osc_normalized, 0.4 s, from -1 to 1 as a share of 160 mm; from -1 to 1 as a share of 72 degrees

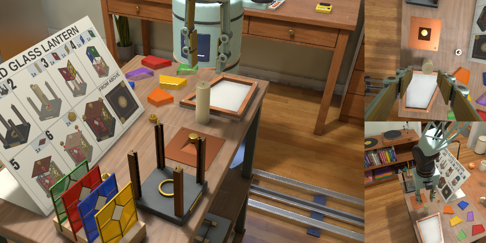R 605 227 1050, -1 1 -100, -5 -100 -1, 62. Camera 1380 516 1472, -73 -34 -60, -41 91 -1

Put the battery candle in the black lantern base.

[-0.001, -0.033, -0.168, 0.000, 0.000, 0.000, 0.29]
